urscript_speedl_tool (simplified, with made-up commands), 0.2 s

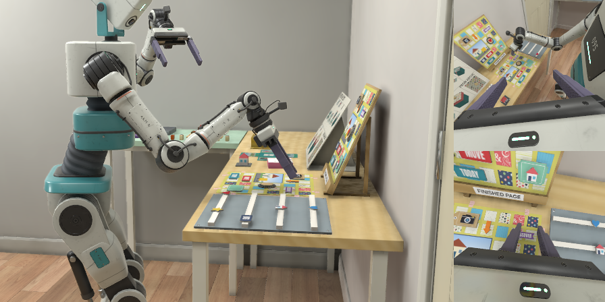R 205 372 1668, 53 84 -7, -13 0 -99, 44. L -162 37 2009, 39 65 -65, -87 2 -50, 128. Base. Camera 1236, 0 18 98, 100 0 0

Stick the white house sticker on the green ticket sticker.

right: speedl(in_tool([-0.013, 0.228, -0.011, 0.03, -0.26, 0.01]), a=5)
right: rq_move(168)
left: speedl(in_tool([0.000, 0.000, 0.000, 0.00, 0.00, 0.00]), a=5)
left: rq_move(0)
set_base([0.000, 0.000, 0.00])
